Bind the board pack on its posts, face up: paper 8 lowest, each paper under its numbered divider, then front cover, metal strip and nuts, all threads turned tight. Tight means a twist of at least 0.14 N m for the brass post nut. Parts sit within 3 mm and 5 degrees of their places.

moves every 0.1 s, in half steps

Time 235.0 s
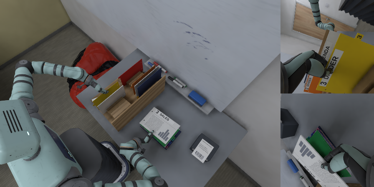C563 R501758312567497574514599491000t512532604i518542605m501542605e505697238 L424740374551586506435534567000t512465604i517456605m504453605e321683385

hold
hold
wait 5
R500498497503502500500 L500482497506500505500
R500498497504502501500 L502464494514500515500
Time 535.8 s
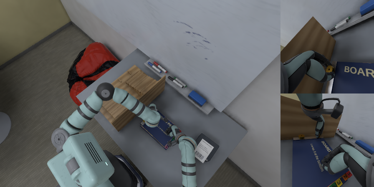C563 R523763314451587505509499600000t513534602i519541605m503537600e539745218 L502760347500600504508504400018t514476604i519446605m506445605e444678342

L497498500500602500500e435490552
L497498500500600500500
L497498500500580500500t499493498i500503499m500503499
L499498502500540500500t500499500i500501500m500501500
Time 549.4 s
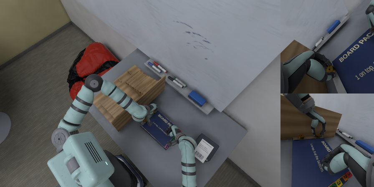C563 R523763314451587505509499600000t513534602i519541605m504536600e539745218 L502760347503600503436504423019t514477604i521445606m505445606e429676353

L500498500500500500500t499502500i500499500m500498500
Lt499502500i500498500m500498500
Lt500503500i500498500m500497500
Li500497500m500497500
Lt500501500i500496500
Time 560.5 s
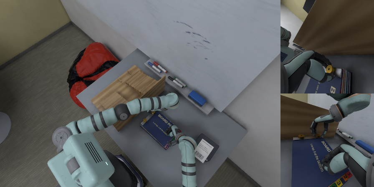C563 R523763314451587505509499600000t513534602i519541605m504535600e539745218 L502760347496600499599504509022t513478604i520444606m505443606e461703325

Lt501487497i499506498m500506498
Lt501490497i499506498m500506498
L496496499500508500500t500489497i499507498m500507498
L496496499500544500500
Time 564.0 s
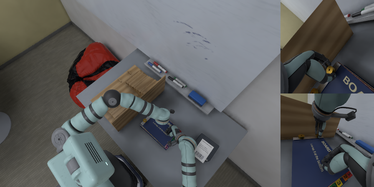C563 R523763314451587505509499600000t513534602i519541605m504536600e539745218 L502760347498600503566504425025t514480604i520442605m505442605e452682335

L500498500499400502500
L500498500500400503500t499500501
L500498500502400501500i500499500m500499500
L499498502501406498500t498499501i500503500m500503500
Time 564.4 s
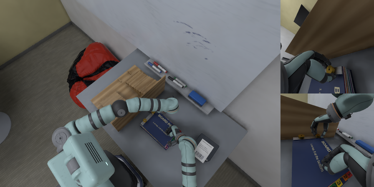C563 R523763314451587505509499600000t513534602i519541605m504536600e539745218 L502760347495600500600505492025t514480604i520442605m505442605e459696327

L499498502501442498500t499496500i500505500m500505500
Rt499502500 Lt499497500i500502500m500503500
L497496497500498500500t500496499m500502499
Lt501492498i499503499m500504498
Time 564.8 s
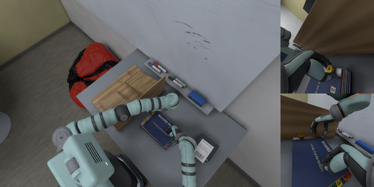C563 R523763314451587505509499600000t513534602i519541605m504536600e539745218 L502760347496600499599504509020t513476604i520443606m505443606e461704324

L496498499t501488496i499506498m500507497
L494498500500508500500
L494498500500544500500t501489497i499508498m500508497
L496498499500582500500e478434531
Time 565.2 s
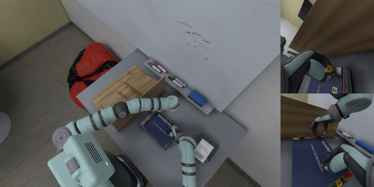C563 R523763314450587505509499600000t513534602i519541605m504536600e539745218 L502760347495600500599505486018t513475604i520445605m505444605e460699326

L496496499501598498500t501488497i499506499
Rm498507506 L498498499501602498500i499505499m500506498
L498498499500602500500
L497498500499602502500
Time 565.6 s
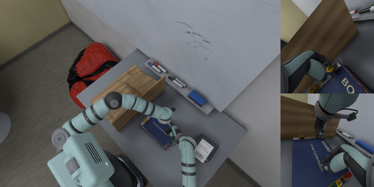C563 R523763314450587505509499600000t513534602i519541605m504536600e539745218 L502760347498600504560504420018t514476604i520446605m505445605e453684333

L497498500499602502500
L497498500500600500500
L499498502500600500500t499486496e444476549
L499498502500600500500
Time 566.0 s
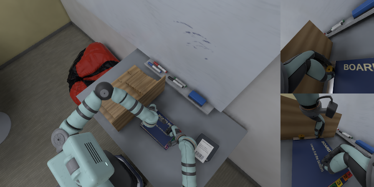C563 R523763314451587505509499600000t513534602i519541605m504536600e539745218 L502760347501600504487504401018t514476604i520446605m505445605e443676342

L497498503500602500500
L497498503500594500500t500490497i500504499m500504499
Rt501513495i499491496m499504504 L497498503500558500500t500497499i500501499m500502499
Rt503524489i498484492m499500502 Lt500501500i500499500m500499500
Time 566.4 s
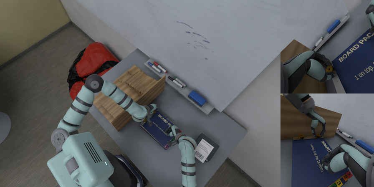C563 R523763314451587505509500600000t513536602i520540605m504535599e539745218 L502760347503600503436504423019t514476604i520445605m505444605e430674351

Rt504528485i496481490m500498501 Lt500502500
Rt504525486 Lt499502500i500498500m500498500
Rt504524486i498481489 L500500500500500500500t500502500i500498500m500497500
Rt504525486 L500500500m500498500
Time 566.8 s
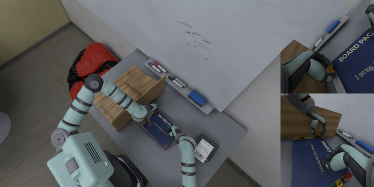C563 R523763314451587505509499600000t512540601i518539604m504535599e539745218 L502760347503600503436504423024t514479604i520443605m505441605e430674352

L500498500t500501500
Lt499501500i500499500
Rt505525486i498483490 Li500499500
Rm501497501 Lt499501500
Rt505525486
Rm501496500
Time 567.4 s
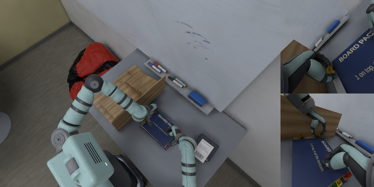C563 R523763314451587505509499600000t513542602i518540605m504535599e539745218 L502760347503600503436504423026t513480604i520441605m505441605e429674352

L500498500500492500500
L500498500500456500500
Rm500499501 L503498500500418500500
L503500500500402500500
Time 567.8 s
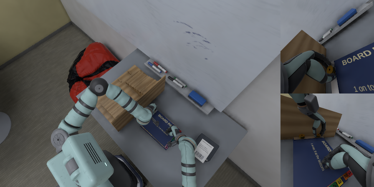C563 R523763314450587505509499600000t511545601i518539604m504533599e539745218 L502760347502600504473504404026t513480604i520441605m505441605e436675347

L501500498502398501500
L500498497502398501500
Rt505520488 L500498497500398500500
L500498500500398500500
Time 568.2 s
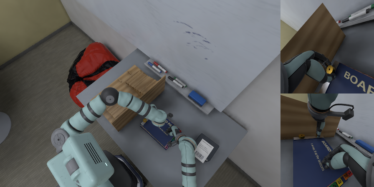C563 R523763314450587505509499600000t511545601i518539604m504533599e539745218 L502760347498600504549504413026t513480604i520441605m505441605e449680337

L499500502500398500500
Rt505518489i498483491m500500501 L500500500500400500500
Ri498484491 L499498502500400500500
Ri498483491 L499498502500400500500
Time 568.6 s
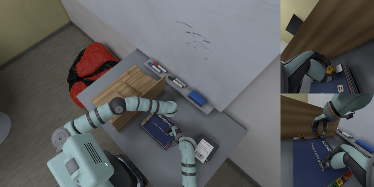C563 R523763314450587505509499600000t511545601i518540605m504533599e539745218 L502760347496600502593504464026t513480604i520441605m505441605e457692329

Rt505520488i498482490 L497500503500406500500t500498500i500503500m500503500
L499498502500444500500t500495500i500505500m500505500
L498496499500482500500i500505500m500505500
Lt500496500i500501500m500501500
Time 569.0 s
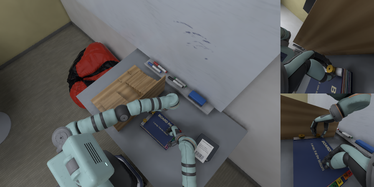C563 R523763314450587505509499600000t511546601i518540605m504533599e539745218 L502760347495600499600505509020t513477604i521444606m505444606e461704324

Rt505519488 Lt500498499i499503499m500502499
Lt500493498i499505498m500505498
Lt501488496i498508498m500508497
Lm500507497
L496498502500506500500t501488497i499508498m500508497
L494498500500538500500t501493498i499506498m500505498
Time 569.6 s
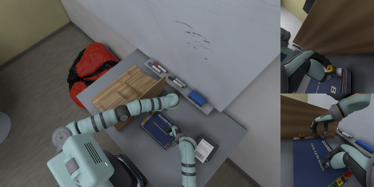C563 R523763314450587505509499600000t511546601i518540605m504533599e539745218 L502760347495600500600505507018t513475604i520444605m505445605e461704324

L494498500500572500500m500506498
Rt505520488 L497498500498586499500t501490497
L498498499498590499500t501487497i499506499e475446531
L498498499500590500500t501487496m500506498
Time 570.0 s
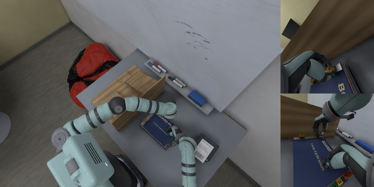C563 R523763314450587505509499600000t511546601i518540605m504533599e539745218 L502760347496600502590505456018t513476604i520445605m505446605e456689330

Rt505518488 L499498502500588500500
Rt505518489i498483491 L499498502500588500500i499507498
L497498500500588500500
Rt505520488i498482490 L499498502500588500500
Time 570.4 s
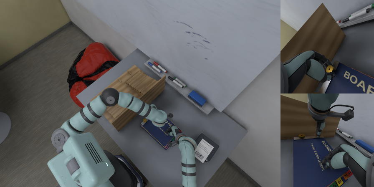C563 R523763314450587505509499600000t511546601i518540605m504533599e539745218 L502760347498600505533505406017t513476604i520446605m505446605e449679337

Rt505519488 L499498502499586502500
L497498500497574500500
L500498500498560499500
L500498500500554500500e465498533
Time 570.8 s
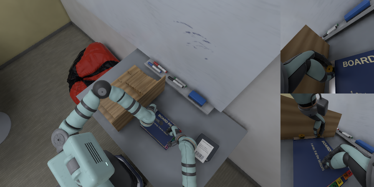C563 R523763314450587505509499600000t511546601i518540605m504533599e539745218 L502760347501600504476504403017t513476604i520446605m505446605e439674344

L500498500500554500500t500492498i500504499m500504499
L499498502500554500500
L499498502500548500500t501494499i500503499m500503499
L500500500498530499500t500498500i499501500m500501500
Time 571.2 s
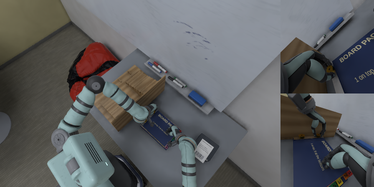C563 R523763314450587505509499600000t511546601i518540605m504533599e539745218 L502760347503600504440505420018t513476604i521445605m505445606e431674350

Lt500500499i499500500m500499500
L500498500t500501500i499499500
Lt500502500i500498500m500498500
Lt500502500i500497500m500498500
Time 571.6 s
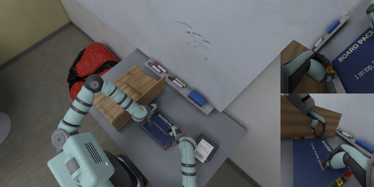C563 R523763314450587505509499600000t511546601i518540604m504533599e539745218 L502760347503600503436505423022t513478604i520443606m505443606e430674351

hold
Lm500498500
hold
hold
Lt500501501
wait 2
Lm500500499
hold
L499500502
hold
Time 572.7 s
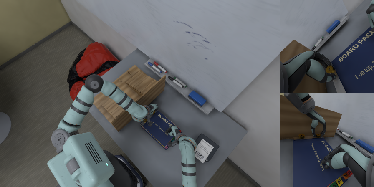C563 R523763314450587505509499600000t511546601i518540604m504533599e539745218 L502760347503600503436505423026t512480605i520441606m505441605e430674351

hold
hold
L500498500500454500500
L502498501500408500500
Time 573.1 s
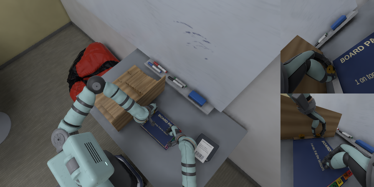C563 R523763314451587505509500600000t511546601i518540604m504533599e539745218 L502760347503600504457504410026t512480605i520441606m505441605e433674350

L501498498502394501500
L500498497502400501500t500496500i500504500m500502501
L500498497500438500500t500494500i500506500m500504501
L500498497500478500500t500494500i500506500m500505500
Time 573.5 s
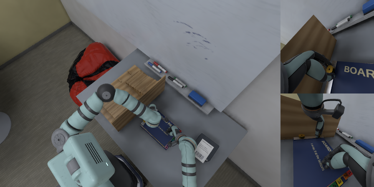C563 R523763314450587505509499600000t511546601i518540604m504533599e539745218 L502760347500600504513504401021t512478605i520445606m505443606e445677340

Lt501500500i500502500m500506500
Lt501494499i500504499m500503499
Lt502483495i499509497m500507497
Lt503474490i498513495m499511494
Lt502479493i498511497m499509496
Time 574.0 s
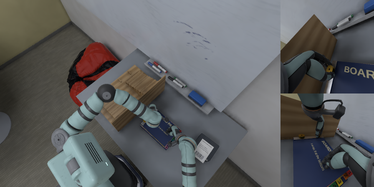C563 R523763314450587505509499600000t511546601i518540604m504533599e539745218 L502760347500600505513505401017t513476605i521446605m505446605e445677340

hold
L499498502i498511496
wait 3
Lt501479492i498512496
Lt501478492m500509496
hold
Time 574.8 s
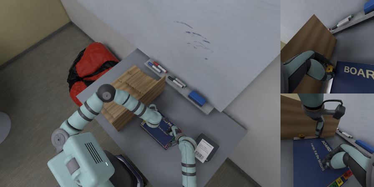C563 R523763314450587505509499600000t511546601i518540604m504533599e539745218 L502760347500600505513505401017t512476605i521446605m505446605e445677340

Lt502477491i497513496m500510496
Lt502476491
Lt502475490
Lt503473489i498515495m500511495
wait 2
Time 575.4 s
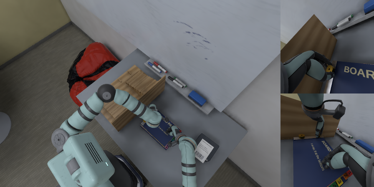C563 R523763314450587505509499600000t511546601i518540604m504533599e539745218 L502760347500600505513505401016t512475605i521447606m505446605e445677340

L499498502500524500500
L499498502500546500500
L499498502500552500500
L499498502500554500500
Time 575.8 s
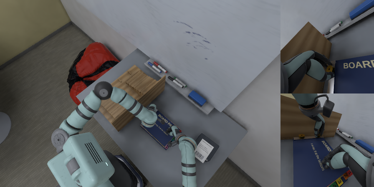C563 R523763314450587505509499600000t511546601i518540604m504533599e539745218 L502760347501600505486505401016t512475605i521447606m505446605e441675343

L499498502500554500500
L499498502500554500500
L499498502499554502500
L499498502499550502500
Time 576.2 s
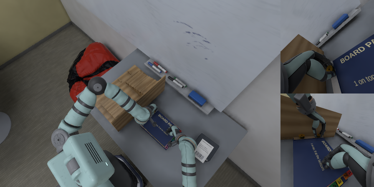C563 R523763314450587505509499600000t511546601i518540604m504533599e539745218 L502760347502600504452505412016t514475605i522447606m505446605e433673349

L497498503500530500500
L499498502
L500498500500502500500
Lt499474489i496515494
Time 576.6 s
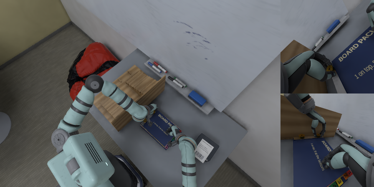C563 R523763314450587505509499600000t511546601i518540604m504533599e539745218 L502760347503600504436505423016t515475605i521447606m504446605e430674351

Lt498480493i497511496m500508497
Lt499493498i499504499m500503499
Lt500501500i501500500m500499500
Lt500501500i501499500m500499500
Lt500501500i500498500m500498500
Lt500502500i500498500m500498500
Lt500504500i500494500m500495500
Lt498504500i499496500m501495500
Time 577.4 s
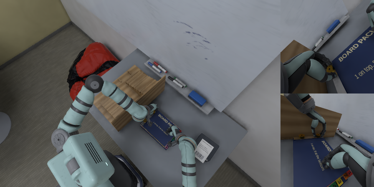C563 R523763314450587505509500600000t511546601i518540604m504533599e539745218 L502760347503600504436505423024t515479605i522443606m504443605e430673351

Lt498502499m501498500
Li499500499
Lt499500500
hold
Li499500500
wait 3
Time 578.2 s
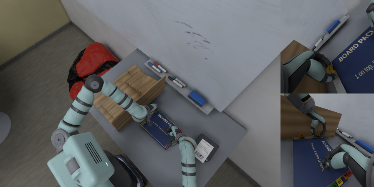C563 R523763314450587505509500600000t511546601i518540604m504533599e539745218 L502760347503600504436505423028t513481605i520440605m505441605e430674351

L500498500500474500500
L502500501500448500500
L503500500500440500500
L500498500500442500500t500497500i500502500m500502500
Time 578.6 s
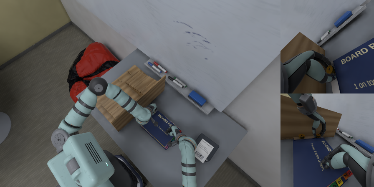C563 R523763314450587505509500600000t511546601i518540604m504533599e539745218 L502761347501600504463504407028t513481605i520440605m505441605e437674347

L497498500500464500500t500495500i500508500m500505500
Lt500495500i500504500
L500498500t499495500i500505500m500505500
Lt499500500i500499500m500505500
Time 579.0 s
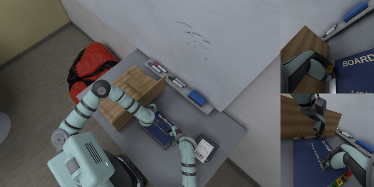C563 R523763314451587505509500600000t511546601i518540604m504533599e539745218 L502760347501600504478504402020t513478605i520445606m505445605e440674344

Lt500495498i500503499m500502499
Lt502484495i499508498m500506497
Lt502480493i499510497m500508496
hold
Lt502481494i498510497m500509497
Lt502481494
Lt502480493m499509496
Lt502479493i499511497m499510496
hold
Lt502478492i498511496
hold
Lt503477492i498511496
L499498502t503477491i498512496m500511495
Lt503476491
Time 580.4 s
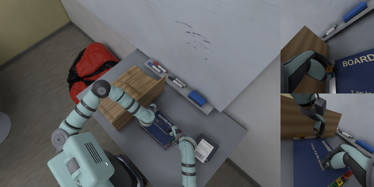C563 R523763314450587505509499600000t511546601i518540604m504533599e539745218 L502761347501600504478504403016t513476604i520446605m505447605e439674344

hold
Lt503475490
Li498513496
Lt503474490
L500498500500502500500
L500498500500516500500
L499498502500532500500
L499498502500540500500
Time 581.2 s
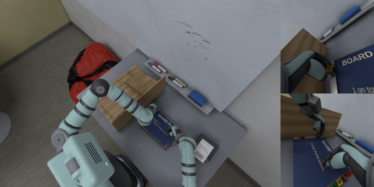C563 R523763314450587505509499600000t511546601i518540604m504533599e539745218 L502761347501600504466504406016t515475604i520446606m505447605e437674346

L500498500500542500500
L500498500500542500500t499475490i498514495
L500498500500538500500
L501498498500524500500t497475489
